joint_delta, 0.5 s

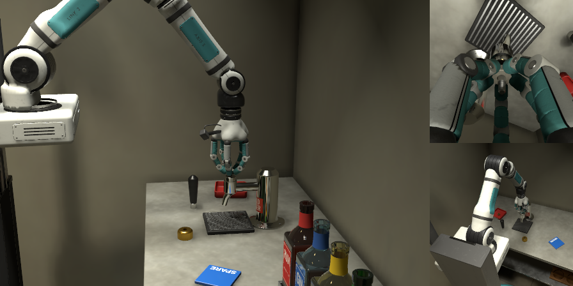R joints 4 39 104 0 37 -70, 588 -34 172, 0 0 -100, 40 91 0, 19, tips 0 -16 146, 16 -5 146, 10 15 147, -11 15 146, -17 -5 146. Torso joints 786. Camera 264 -1392 623, 19 95 -26, 98 -20 0

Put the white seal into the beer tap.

R500516495500489500485t500511494i485503492m489488491r509486491l514507491
